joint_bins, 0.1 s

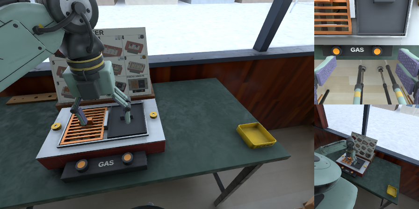R joints -82 110 49 120 -130 -112 127, 515 77 207, 0 0 -100, 0 -100 0, 100. Torso joints 539. Base. Camera 239 -14 477, 75 -13 -65, -17 -99 0

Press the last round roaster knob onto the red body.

done
